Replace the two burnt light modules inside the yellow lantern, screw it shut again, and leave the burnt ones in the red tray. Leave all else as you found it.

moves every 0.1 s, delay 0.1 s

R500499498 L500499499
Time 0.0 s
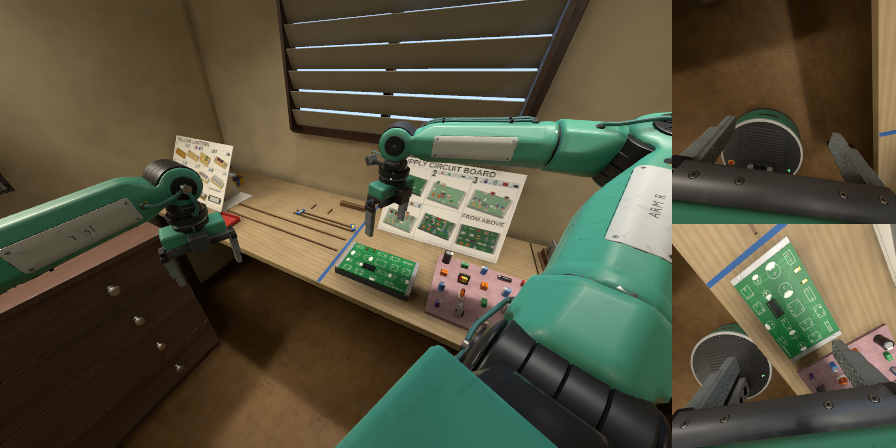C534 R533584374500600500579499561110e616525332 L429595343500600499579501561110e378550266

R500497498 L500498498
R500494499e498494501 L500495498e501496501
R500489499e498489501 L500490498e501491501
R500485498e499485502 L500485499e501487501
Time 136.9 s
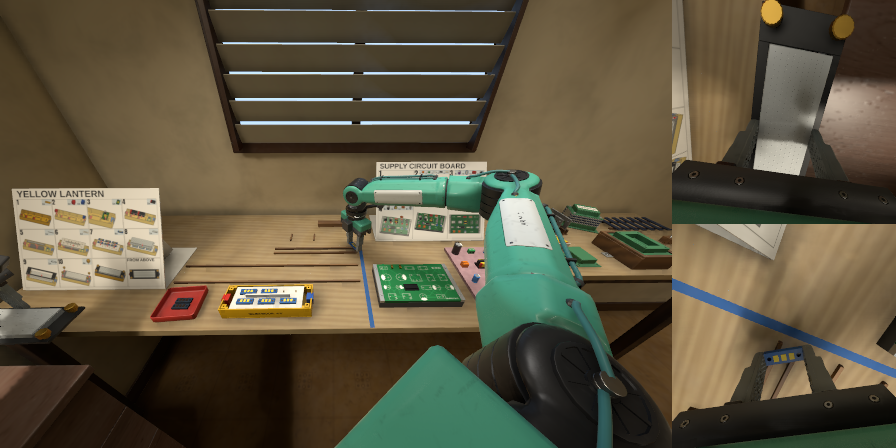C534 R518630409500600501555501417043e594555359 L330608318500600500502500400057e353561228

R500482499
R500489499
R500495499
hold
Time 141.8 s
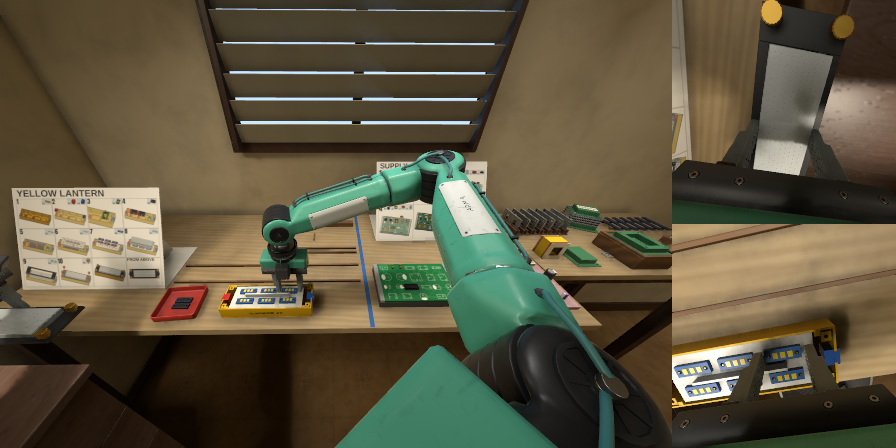C534 R469623355500600500600500500047e558547369 L330608318500600500502500400057e354561228

R501487500e499493499
hold
R501499499
hold
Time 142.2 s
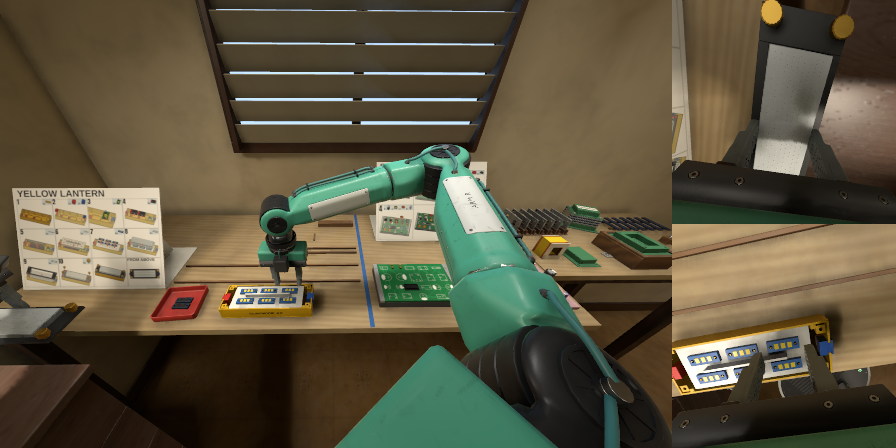C534 R469618355500600500600500500047e559544368 L330608318500600500502500400057e354561228

hold
R505498499500491500480 L507498500
R510498499500480500500 L515499503
R517497498500465500500 L527499506
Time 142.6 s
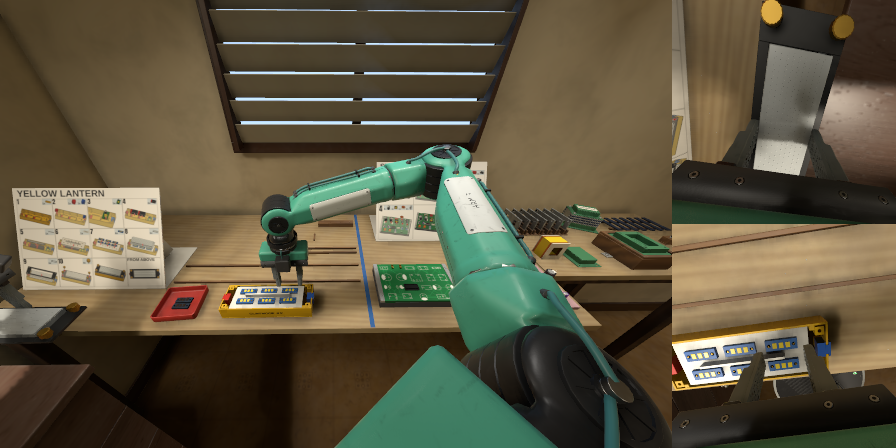C534 R470618355500600500600500510034e560544368 L332608319500600500503500400057e354561228

R523496496500451500500e520502497 L539499509
R527496496500444500500e524500495 L551500512
R528496496500442499500 L558500514
R527496497500442499500 L561501515
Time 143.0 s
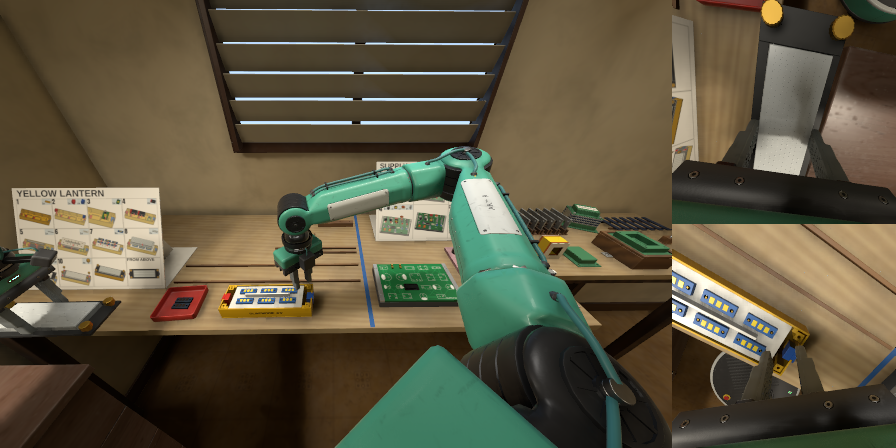C534 R480616354499600500567500574027e569545367 L350608323500600500503500400057e354561230

R527495497500441500500e526503493 L561501515
R527495496500441500500 L561501515
R527495495500441499500 L561501515
R527496496500442499500 L561501515
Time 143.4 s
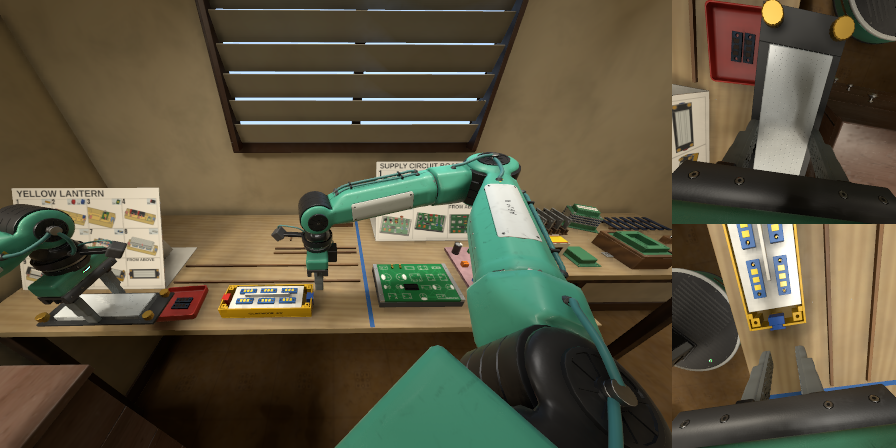C534 R491615352499600500485500599027e581547363 L376609330500600500503500400057e357563238

R527496496500442500500e525506489 L561501515
R527496496500441500500e525504488 L561501514
R527495496500441499500e526503487 L561501514
R526495496500443499500e524507487 L561501515
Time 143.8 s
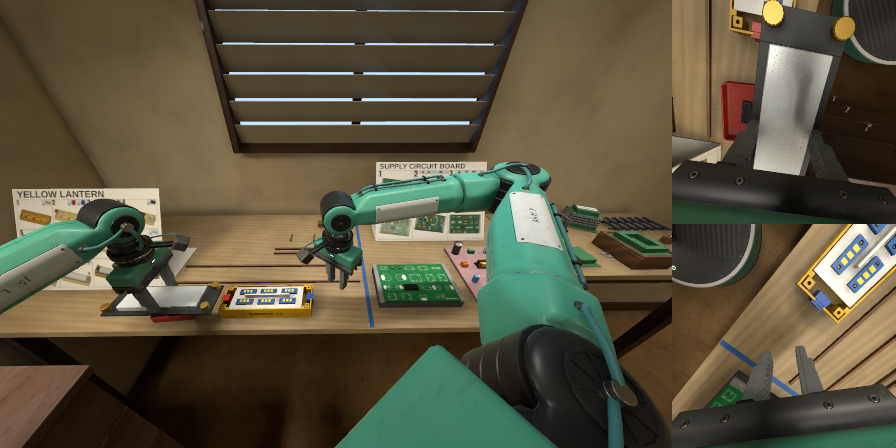C534 R503614351500600500414500552027e593550358 L402611337500600500503500400057e364564250

R524495496500446500500e524507486 L560501515
R519496496500458500500 L560500515
R512498496500472500500 L560501514
R505498498500486499500 L558501514
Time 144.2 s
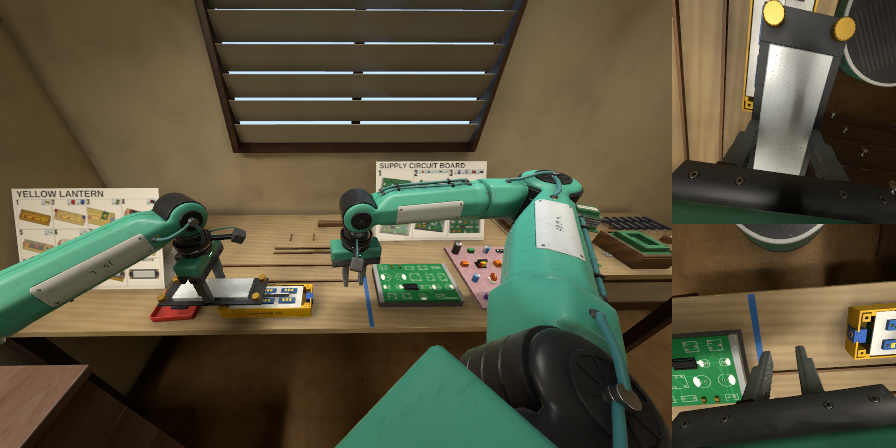C534 R512612349499600500401499484027e604552352 L429612344500600500503500400057e376564265

L554502513
R499499499500500500500 L542504509
L530507506
L518511503
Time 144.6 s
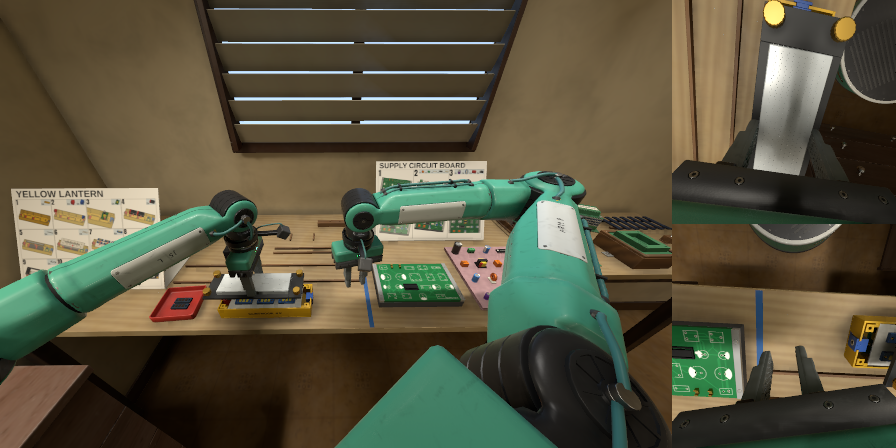C534 R513612349500600500403500476027e605553351 L450614350500600500503500400057e390565276

L509515501
L503515500
L500511499
L500505498
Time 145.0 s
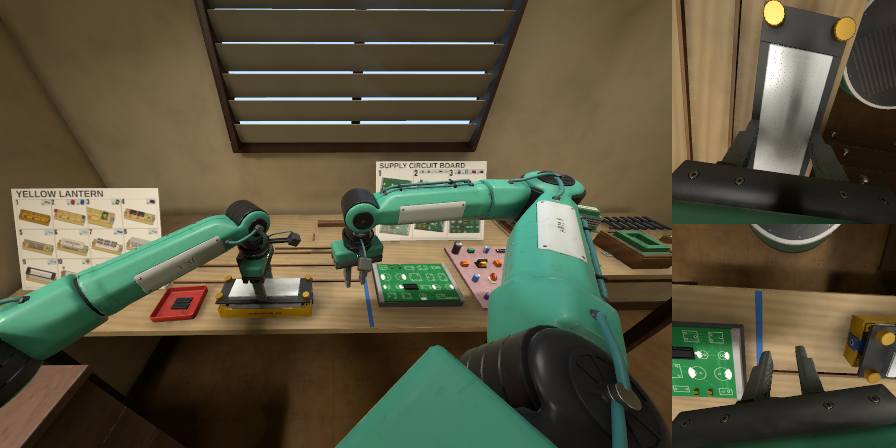C534 R513612349500600500403500477027e605553351 L454620351500600500502500400057e394568279

L500501498
hold
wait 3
R500499498 L498498498
hold
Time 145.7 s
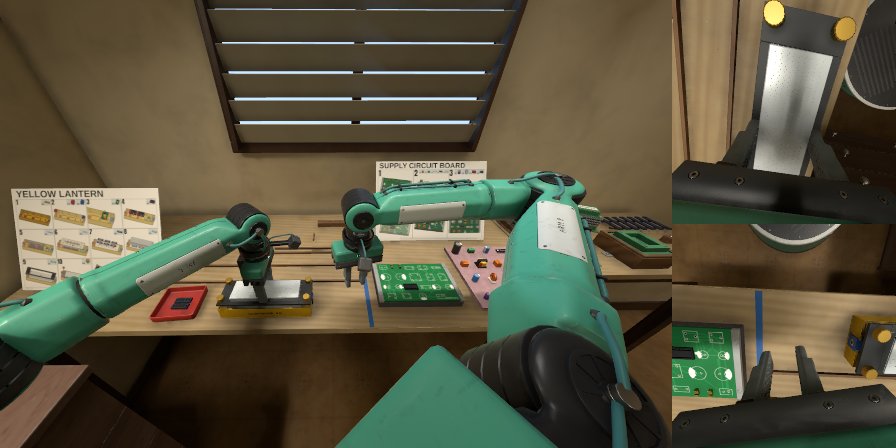C534 R513612349500600500403500477027e605553351 L454621351500600500502500400057e394569279

hold
hold
L500500499
L500502499
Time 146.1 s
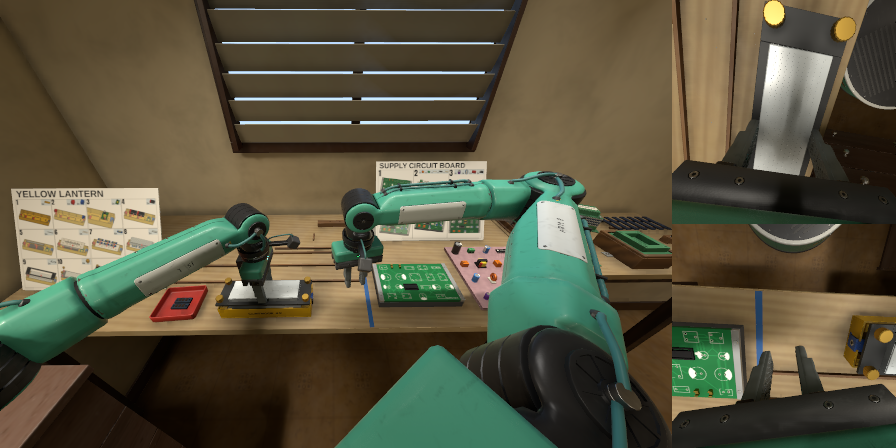C534 R513612349500600500403500477027e605553351 L453621350500600500502500400057e393569278

L500503498
L500502498
L500501498
L500501499
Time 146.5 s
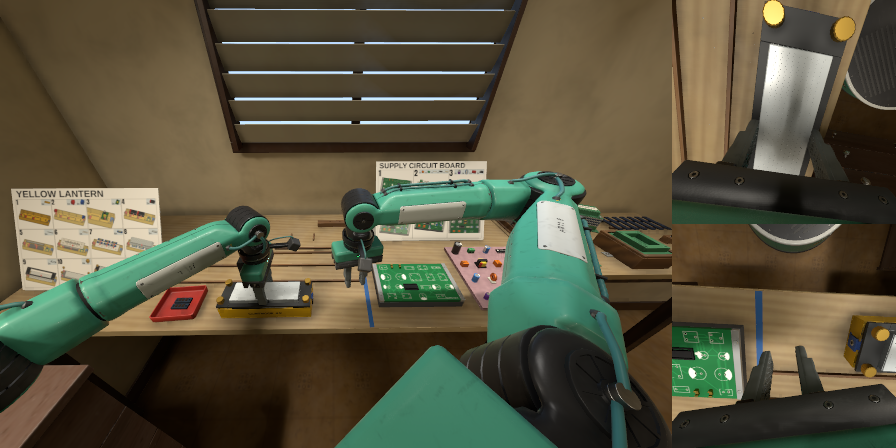C534 R513612349500600500403500477027e605553351 L453623350500600500502500400057e393570278

L500502499
L500502499
L500501498
L500501498
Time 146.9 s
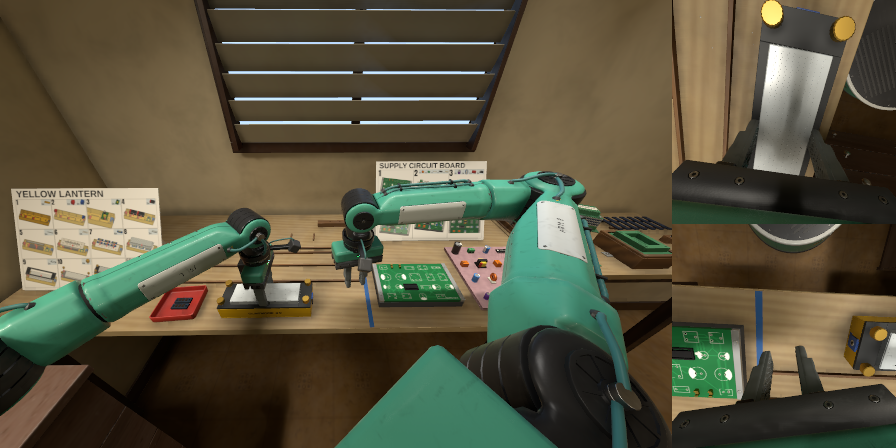C534 R513612349500600500403500477027e605553351 L453625350500600500502500400057e394571278

hold
hold
L500500499500500500513
hold
hold
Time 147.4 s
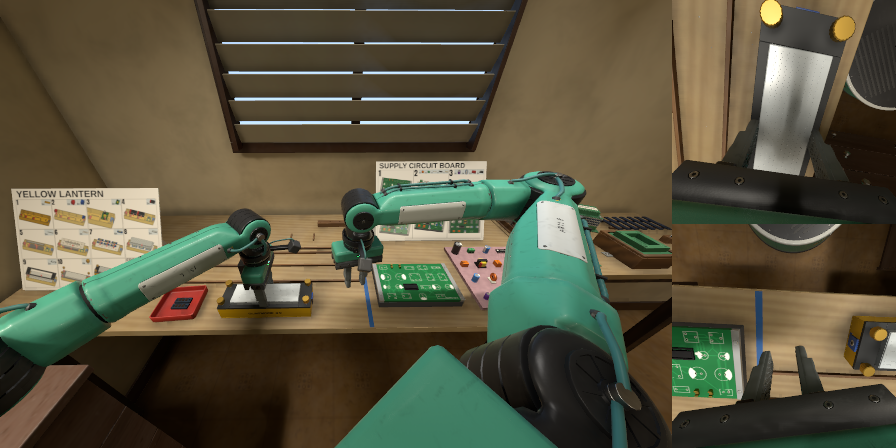C534 R513612349500600500403500477027e605553351 L453625350500600500502500400068e394571278

hold
R495499499500502500500 L500495499
R488499502500505500500 L500489499
R474501506500511500500 L494483497500506500500
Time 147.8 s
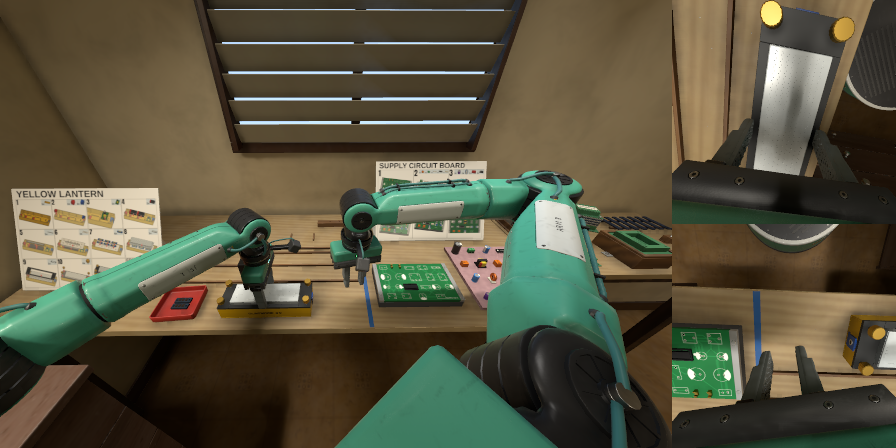C534 R511612349500600499402500479027e604553352 L453624350500600500502500400070e394571278

R458502511501518500500 L484479494500517500500
R448503513501523500500e446488526 L472482491501530500500
R445503514500524500500e444489523 L461489488501542500500
R454502511500520500500e453492516 L458494486500547500460
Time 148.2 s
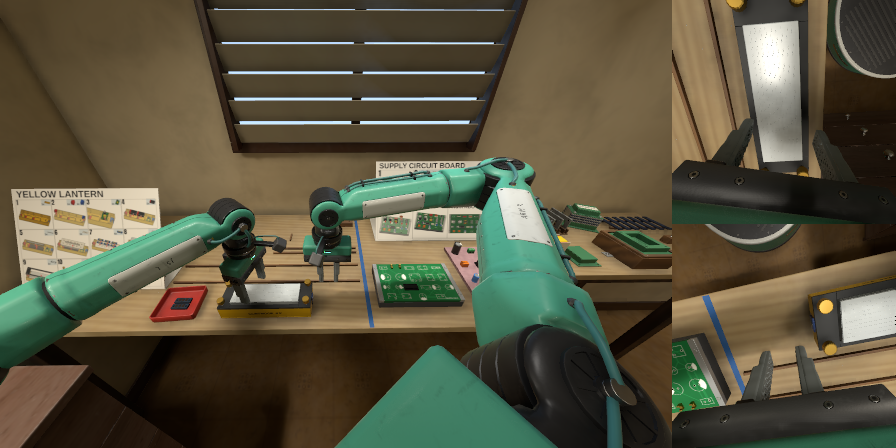C534 R493614355500600500400500507027e587549361 L445617348500600501470500405070e389567275

R469501507501514501500 L458496487500548500460
R484500504501508501500 L466496489500540501460
R494499502 L477496492500528501478
L488498495500516500500
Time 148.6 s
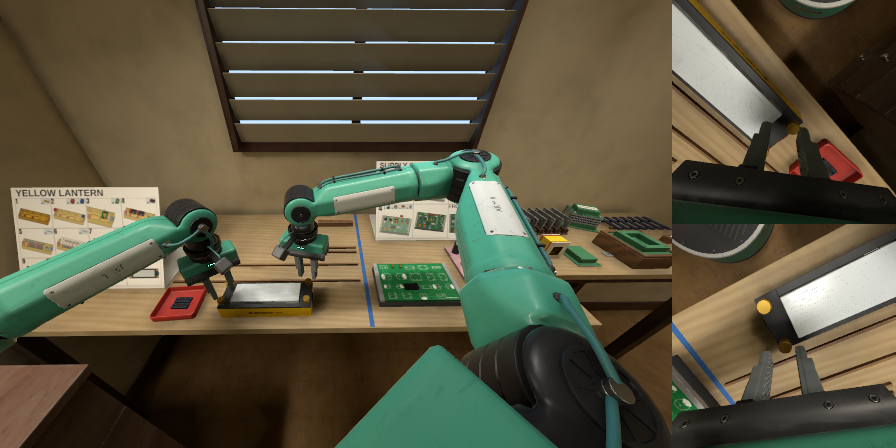C534 R482614358500600500403500525027e573546366 L429615343500600500419500441027e378565266

R500499499 L494499497500506500500
hold
hold
R500499498500501500500
hold
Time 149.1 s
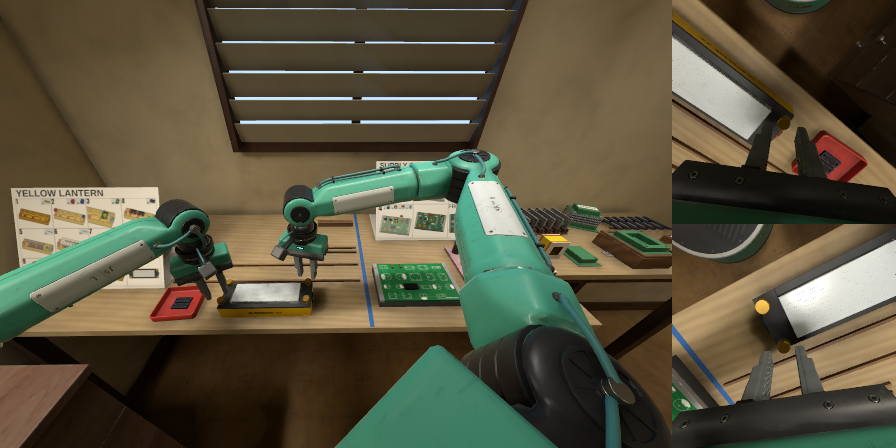C534 R481614358500600500403500525027e572546366 L426615343500600500414500449027e376564264

hold
hold
R500501499500475500500 L500501499500476500500
R500503499500451500500 L500504500500451500500
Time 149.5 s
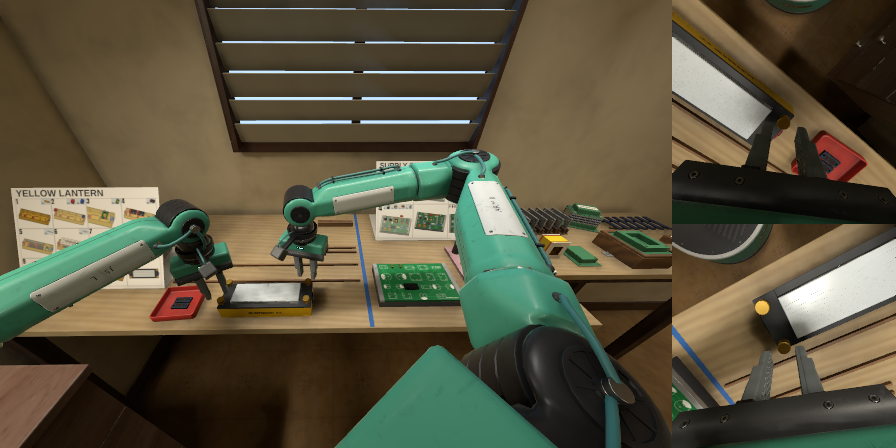C534 R481614358500600500402500521027e572546366 L426615343500600500416500446027e376564264

R500505499500443500500e498503501 L500506500500443499500
R499507499500442500500e497501501 L500507499500442499500
R499508499500441500500e497506502 L500509498500442500500
R500509499500442500500e499508502 L500510499500442500500
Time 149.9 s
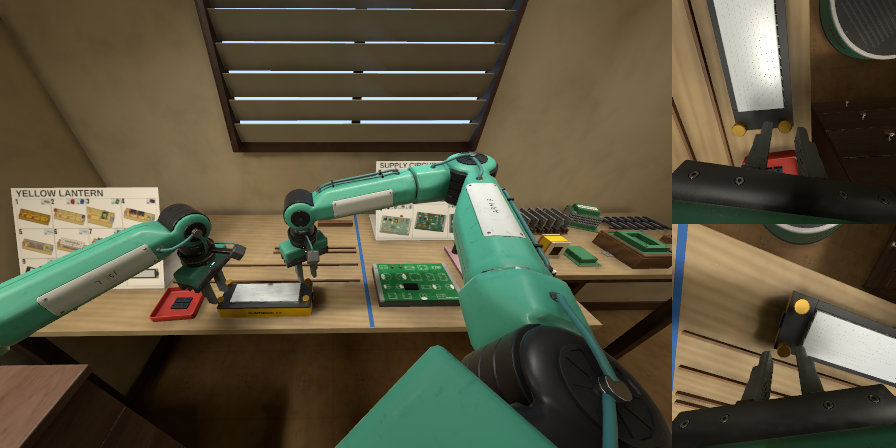C534 R481617358500600500420500440027e572548366 L426618343500600500486500401027e376567264

R501507499500442500500e499505501 L500508499500442500500
R500505498500446500500e499505501 L500506498500445499500
R499502498500466500500e499503501 L500502499500466499500
L500500499500488500500
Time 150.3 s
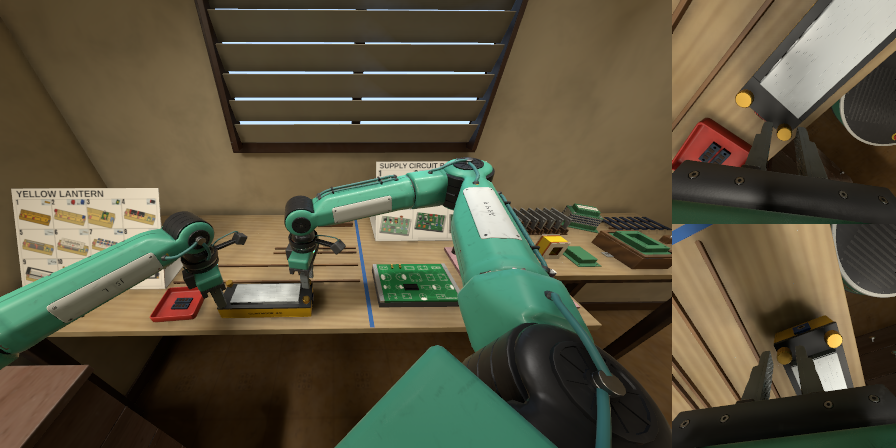C534 R481621358500600500488500401027e572551366 L426622343500600500562500422027e376570264

R500499499500498500500
hold
hold
L499498498
R500499499500500500487 L499498498500500500487
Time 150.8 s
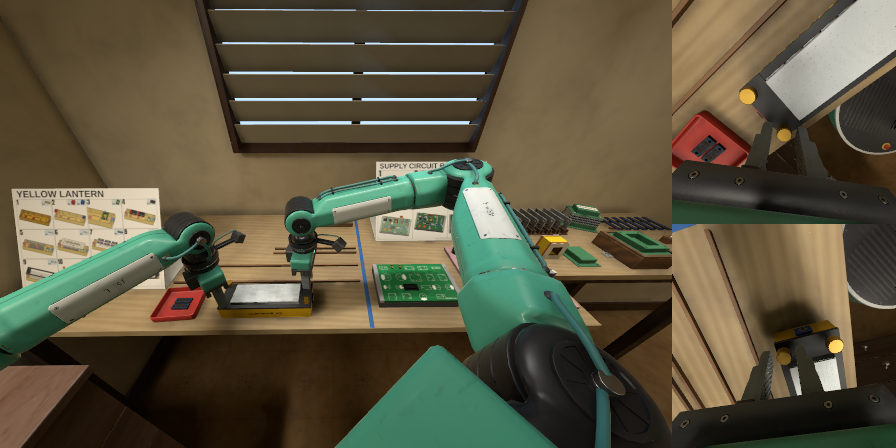C534 R481621358500600500493500400027e572551366 L426622343500600500566500425027e376571264

hold
hold
hold
R500499499501505500496 L500499499500504500500
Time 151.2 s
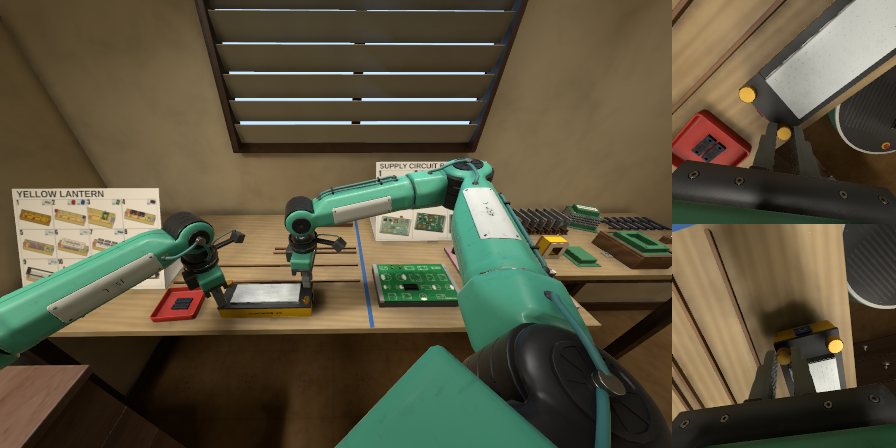C534 R481621358500600499493499400017e572551366 L426622343500600500566500425017e376570264

R500499499501525500500 L500499498500525500496
R500499499500547500500e498498500 L500499498501548500500
R500499499500557500500 L500499498500558500500
R500499499501560500500 L500499498500559501500
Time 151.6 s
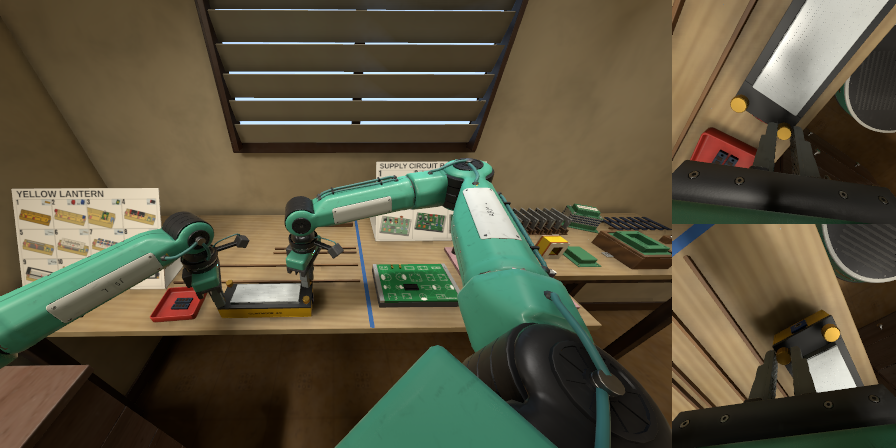C534 R481621358500600499458499409017e572551366 L426622343500600500534500406016e376570264

R500499499501560500500e498500501 L500499498500559501500
R500499499501560500500 L500499498500560500500
R500499499501559500500e496496500 L500499498500560500500
R500499499500559500500 L500499498500560500500
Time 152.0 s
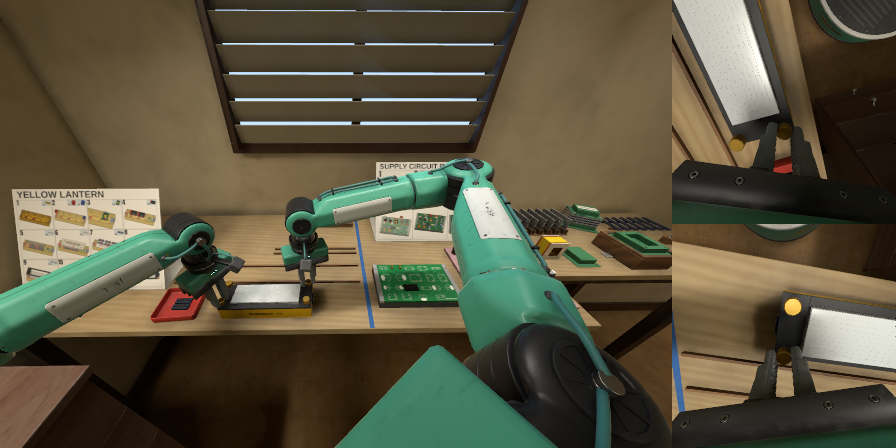C534 R481622358500600500403500477017e572551366 L426623343500600500448500415016e376569264

R500499499500560500500 L500499498500560500500
R500499499500560500500e498499501 L500499498500559500500
R500499499500560500500 L500499498500559500500
R500499499500559500500 L499499498501560501500
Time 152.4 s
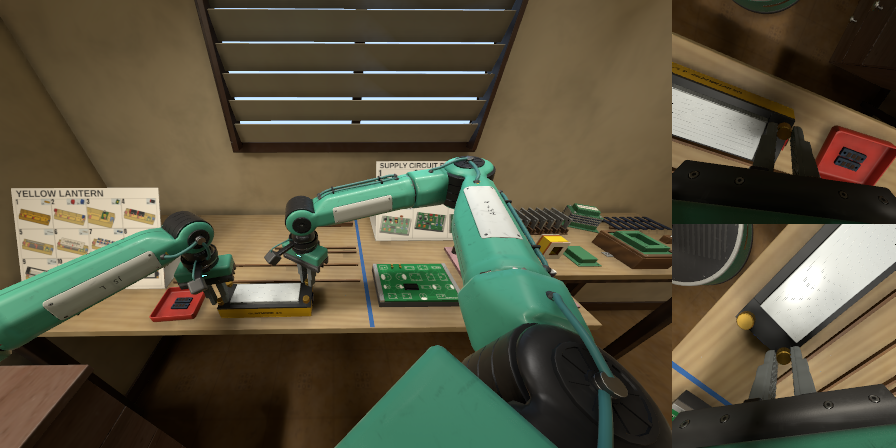C534 R481621358499600500421500561017e572550366 L426622343500600500401500487016e376567264

R500499499500559500500e497499500 L499499499501560501500
R500499499500560500500 L499499499500559501500
R500499499500560500500e497498500 L499499499500559501500
R500499499500560500500 L499499499500560501500
